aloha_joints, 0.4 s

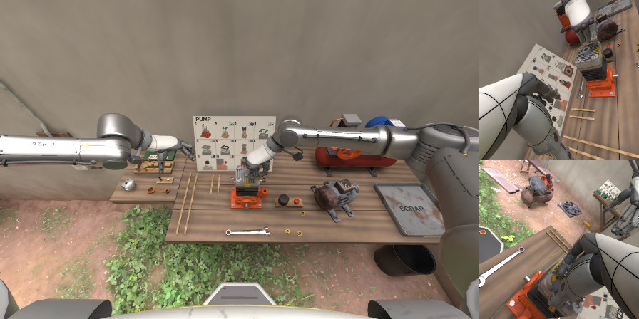R joints 64 50 -74 112 96 -53 -38, 532 -67 221, 0 -3 -100, -25 97 -3, 2, tips 18 38 122, 19 63 123, 7 49 68, -11 47 60. L joints 68 80 -90 129 60 -30 26, 548 235 280, 0 0 -100, -62 79 0, 104, tips 9 10 133, 25 -111 135, 7 -113 136, -11 -113 132. Torso joints 846. Base. Head 0 49. Camera 133 2 782, 66 0 -75, 0 -100 0
[1.194, 1.396, -1.578, 2.250, 1.041, -0.525, 0.455, 1.00, 0.009, 0.010, 0.133, 0.025, -0.111, 0.135, 0.007, -0.113, 0.136, -0.011, -0.113, 0.132, 1.122, 0.870, -1.299, 1.955, 1.675, -0.919, -0.665, 0.01, 0.018, 0.038, 0.122, 0.019, 0.063, 0.123, 0.007, 0.049, 0.068, -0.011, 0.047, 0.060, 0.846, 0.000, 0.000, 0.000, 0.001, 0.850]

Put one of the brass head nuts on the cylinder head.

[1.199, 1.398, -1.579, 2.252, 1.047, -0.528, 0.452, 0.99, 0.009, 0.010, 0.133, 0.025, -0.112, 0.135, 0.007, -0.113, 0.136, -0.011, -0.113, 0.132, 0.834, 0.879, -1.197, 2.202, 0.732, -1.012, 0.573, 0.00, 0.021, 0.057, 0.114, 0.022, 0.045, 0.114, 0.007, 0.049, 0.068, -0.011, 0.047, 0.060, 0.845, 0.000, 0.000, 0.000, 0.002, 0.850]
